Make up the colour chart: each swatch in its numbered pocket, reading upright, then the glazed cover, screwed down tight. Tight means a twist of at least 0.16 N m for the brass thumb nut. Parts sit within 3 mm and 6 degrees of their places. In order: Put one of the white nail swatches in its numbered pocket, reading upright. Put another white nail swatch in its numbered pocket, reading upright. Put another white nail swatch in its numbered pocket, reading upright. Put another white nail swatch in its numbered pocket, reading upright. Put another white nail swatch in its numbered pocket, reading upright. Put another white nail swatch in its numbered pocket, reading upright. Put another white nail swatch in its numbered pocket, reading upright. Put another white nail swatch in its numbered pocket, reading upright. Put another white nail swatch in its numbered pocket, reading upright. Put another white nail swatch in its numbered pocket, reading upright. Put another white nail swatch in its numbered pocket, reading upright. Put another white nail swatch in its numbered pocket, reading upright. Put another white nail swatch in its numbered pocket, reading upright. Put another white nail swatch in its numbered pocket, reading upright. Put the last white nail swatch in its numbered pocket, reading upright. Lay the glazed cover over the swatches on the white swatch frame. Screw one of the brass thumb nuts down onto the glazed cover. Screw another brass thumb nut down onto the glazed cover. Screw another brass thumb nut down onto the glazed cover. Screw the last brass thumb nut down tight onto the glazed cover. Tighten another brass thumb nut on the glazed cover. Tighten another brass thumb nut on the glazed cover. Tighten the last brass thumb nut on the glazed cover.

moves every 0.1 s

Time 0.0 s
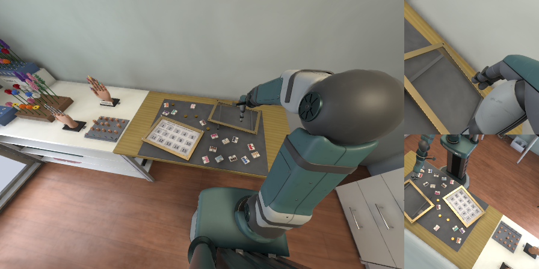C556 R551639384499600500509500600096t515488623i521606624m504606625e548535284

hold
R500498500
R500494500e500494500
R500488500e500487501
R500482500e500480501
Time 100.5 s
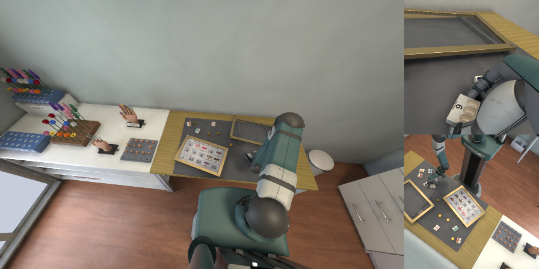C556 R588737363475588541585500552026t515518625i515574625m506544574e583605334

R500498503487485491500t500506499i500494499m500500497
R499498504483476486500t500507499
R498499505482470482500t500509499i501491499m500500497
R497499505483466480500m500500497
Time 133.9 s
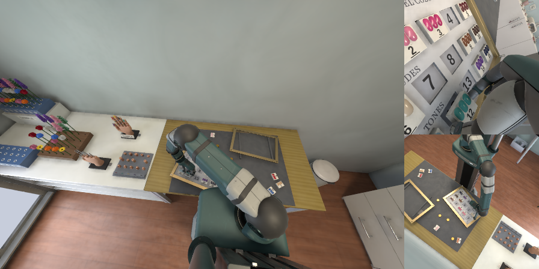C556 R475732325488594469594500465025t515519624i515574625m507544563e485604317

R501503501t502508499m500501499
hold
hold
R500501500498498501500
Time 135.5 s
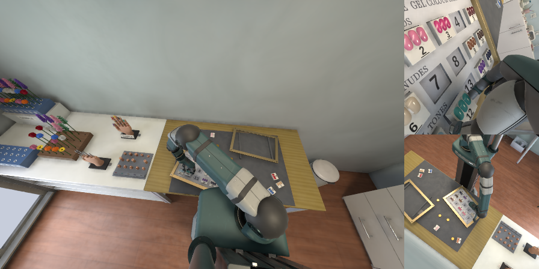C556 R475731327488592462595500470026t516519624i515574625m507545562e486607318

R500503500
R500506500t499508499
R500507500
R501506500
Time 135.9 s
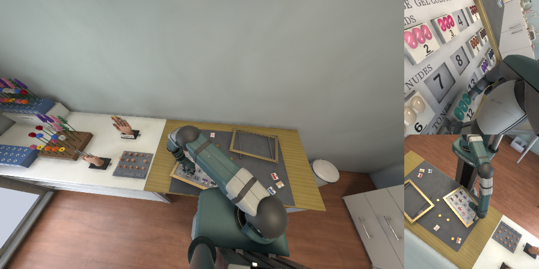C556 R475733327488592462595500470025t516519624i515574625m507545562e486608319

R501504500
R500502501
hold
R500500501500500500500t502507499
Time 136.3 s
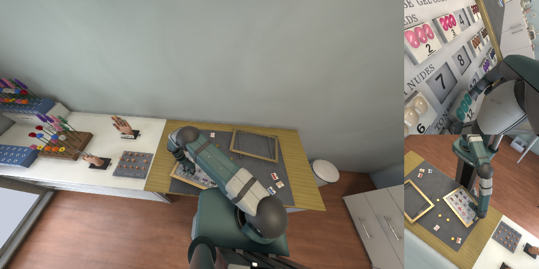C556 R475734327488592462595500470025t515519624i515574625m507545562e486609319

R500500500
R500499497502501499500
R500497494503502499500
hold
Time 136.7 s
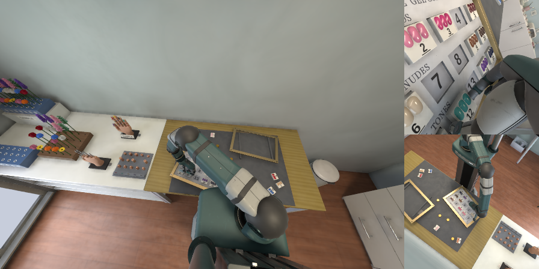C556 R475733326488593465595500468025t516519624i515574625m507545562e486608318

R500499497
R500502499
R500503500500500500500
hold
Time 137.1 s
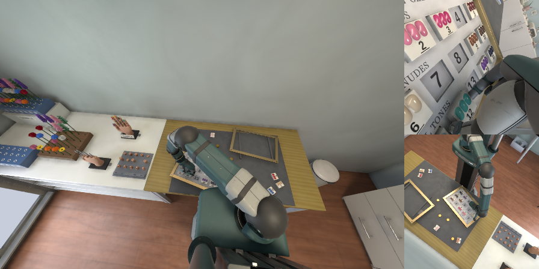C556 R475734326488593465595500468025t516519624i515574625m507545562e485608318

hold
hold
Rt500504500i500496500
Rt501500500i500499500
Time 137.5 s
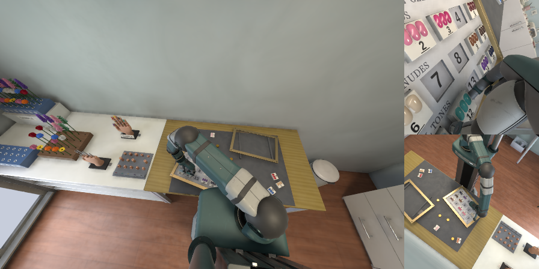C556 R475734326488593465595500468026t516519624i515574626m507545562e485608318

Rt500498500i500502500
Rt500496500i500503500
Rt500497500
hold
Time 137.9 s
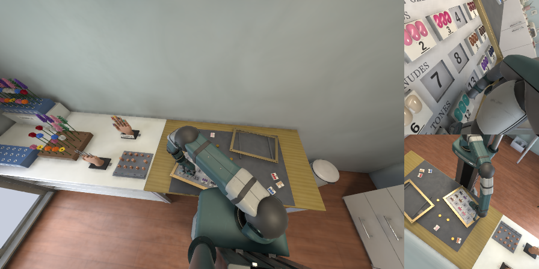C556 R475734326488593465595500468029t516518624i515577626m507545562e485608318

Rt500497500
Rt500496500
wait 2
R500499500t500495500
R500497500
R500494500t501495500
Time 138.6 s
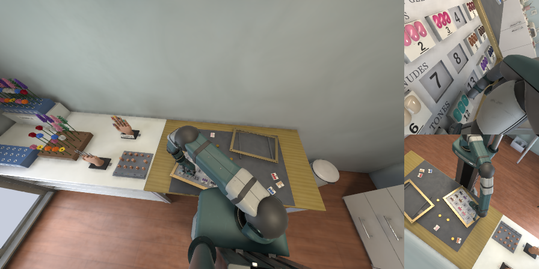C556 R475734326488593465595500468030t516517624i515577626m507545562e485607318

R500492501t501495500
R500493501
hold
hold
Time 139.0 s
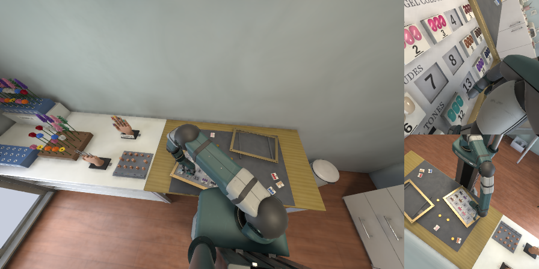C556 R475731326488593465595500468033t516514624i515577626m507545562e485605318

hold
R500491502500500501500t500494501i500505500m500499505
R499482506500498504500t500493501m500499506
R499479520500493514500t499497500m500500506
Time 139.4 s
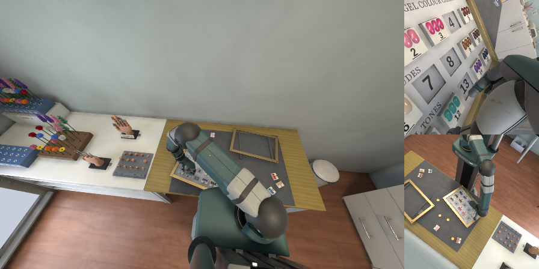C556 R475728327486593465595502469039t516509625i515581626m507544566e487601318

R499484536501486524500t499502500m500500506
R499492552504478532500m500500505
R498498561509470534500m500499505
R496501564513464533500
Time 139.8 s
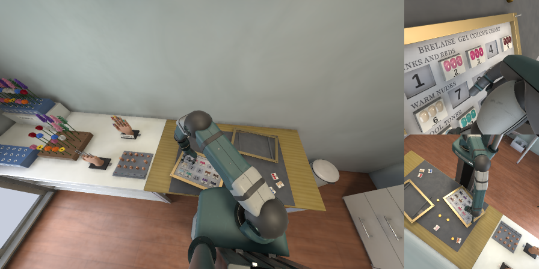C556 R473724346461584461591541498038t515511625i515582626m507544573e497593324

R494500565518460529500
R492500565522458524500
R492500565525456518500
R491500564528454513500
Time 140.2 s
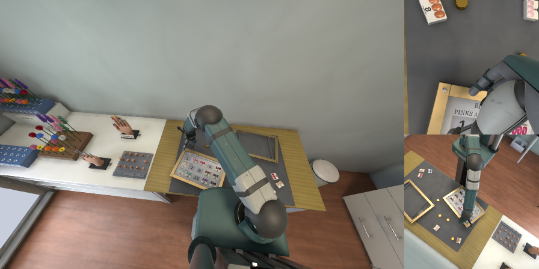C556 R470723372457580458555560558037t515511625i515582626m507543574e505593330

R491499564531454508500
R490500563534455503500
R491504560536457498500
R492514551533463495500
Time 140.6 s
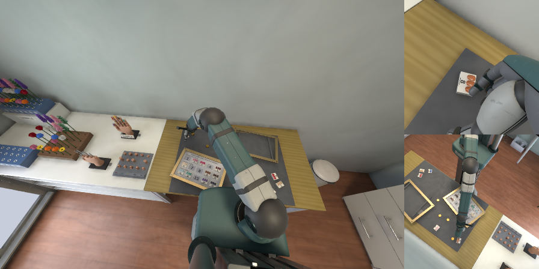C556 R466724398475594475500525597037t515511625i515582626m507543574e508600333

R493523539527472493500
R496526523517484495500
R498520510508493498500
R499512503503498500500
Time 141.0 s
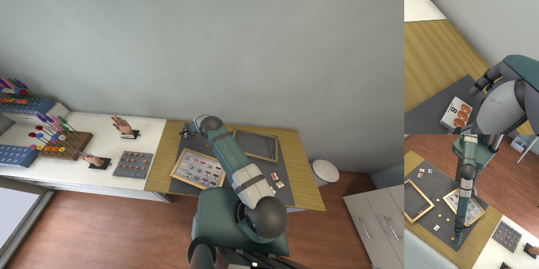C556 R465733410486599495474501597037t515511625i515582626m507543574e508614335

hold
hold
hold
R501506499t500505500i500495500
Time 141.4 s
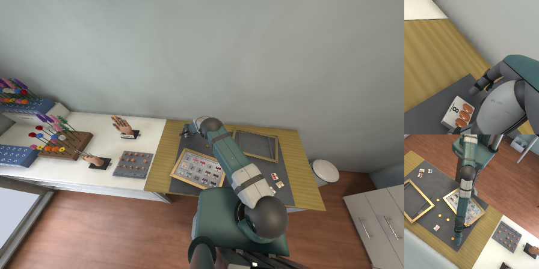C556 R464734411486599496474500597037t515511625i515582626m507543574e508615335

R500511499t500510500
R500510500i500495500
Rt500504500i500495500
Rt500500499i500498500
